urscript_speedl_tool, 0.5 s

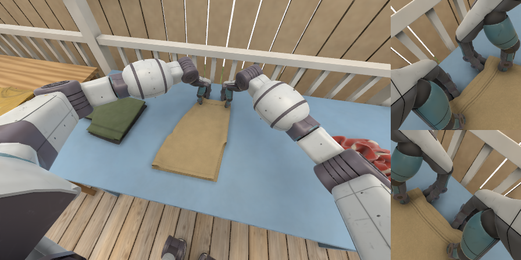R 173 598 619, -6 100 -8, -13 7 99, 30, tips 21 31 153, 30 82 155, 6 81 154. L 47 598 642, 1 100 -9, -54 -7 -84, 35, tips 21 -30 153, 30 -85 154, 6 -86 154. Base. Head 22 55. Camera 1420, 0 82 58, 100 0 0

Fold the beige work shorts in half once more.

speedl(in_tool([0.000, -0.016, 0.001, 0.05, -0.01, 0.00]), a=5) # right
rq_move(224) # right
set_thumb([0.000, 0.014, 0.001]) # right
set_index([0.000, -0.017, 0.001]) # right
set_middle([0.000, -0.014, 0.001]) # right
speedl(in_tool([0.000, 0.013, 0.002, -0.05, -0.01, 0.00]), a=5) # left
rq_move(206) # left
set_thumb([0.001, -0.009, 0.002]) # left
set_index([0.000, 0.014, 0.001]) # left
set_middle([0.000, 0.013, 0.002]) # left
set_base([0.000, 0.000, 0.000])
set_head([0.00, 0.00])
